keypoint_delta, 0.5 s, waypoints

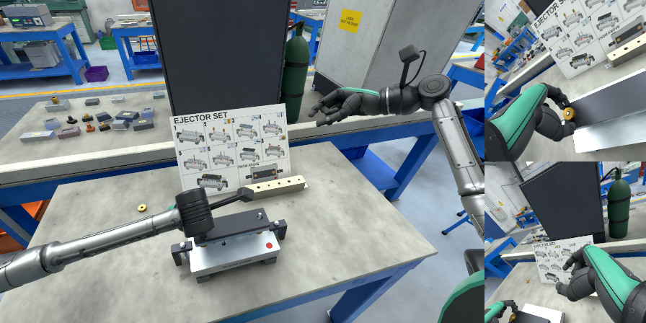R 187 272 489, -82 54 -15, -18 0 98, 16, tips 15 25 124, 15 68 125, 6 44 74, -10 40 66, -22 39 60. L -106 490 319, 0 100 0, 44 0 -90, 36, tips 15 -21 124, 23 -72 125, 6 -72 125, -10 -40 66, -21 -39 59. Base. Head -15 39. Camera 636, 0 65 76, 100 -1 0

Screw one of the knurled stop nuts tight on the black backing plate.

R500500500499501505501501496t500500500i499500500m500500500r500500500l500500500 L501501499493499509503499494t500495500i500503500m500505500r500500500l500500500 B500500500 E500499
